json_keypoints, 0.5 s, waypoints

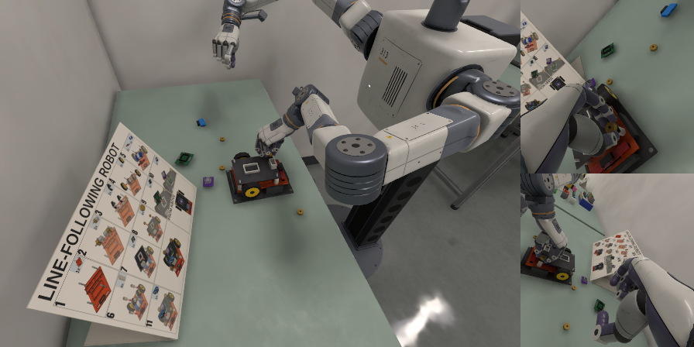R 516 -284 257, 13 32 -94, 35 87 34, 27, tips 17 18 106, 16 76 107, 6 44 74, -10 40 66, -22 39 59. L 439 -43 86, 0 0 -100, -99 17 0, 11, tips 16 -31 124, 23 -57 125, 5 -58 125, -10 -40 62, -21 -39 55. Base. Camera 646 549 657, -20 -65 -73, -97 25 4
{"right": {"points": [500.8, -322.2, 369.2, 507.7, -304.3, 248.4, 524.2, -263.2, 264.7], "thumb": [16.5, 17.7, 106.3], "index": [16.2, 76.0, 107.2], "middle": [6.2, 43.7, 74.2], "ring": [-10.0, 40.4, 65.7], "little": [-21.6, 39.3, 59.2]}, "left": {"points": [439.4, -43.9, 205.6, 423.4, -40.6, 85.7, 454.4, -46.0, 85.5], "thumb": [15.7, -30.8, 124.1], "index": [23.1, -56.9, 125.0], "middle": [5.5, -57.7, 125.1], "ring": [-10.0, -40.2, 61.6], "little": [-20.8, -39.5, 55.2]}, "base": [0.0, 0.0, 0.000]}

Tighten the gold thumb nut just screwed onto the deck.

{"right": {"points": [501.7, -321.3, 369.4, 508.2, -303.8, 248.5, 525.2, -262.1, 264.9], "thumb": [16.6, 17.6, 106.2], "index": [16.2, 75.9, 107.3], "middle": [6.3, 43.7, 74.3], "ring": [-10.1, 40.3, 65.4], "little": [-21.1, 39.4, 59.3]}, "left": {"points": [437.3, -43.7, 205.0, 433.1, -34.1, 85.1, 441.2, -52.4, 85.0], "thumb": [15.7, -46.3, 119.6], "index": [22.2, -49.6, 122.6], "middle": [5.6, -50.6, 122.0], "ring": [-9.9, -41.3, 57.3], "little": [-21.3, -40.5, 51.6]}}
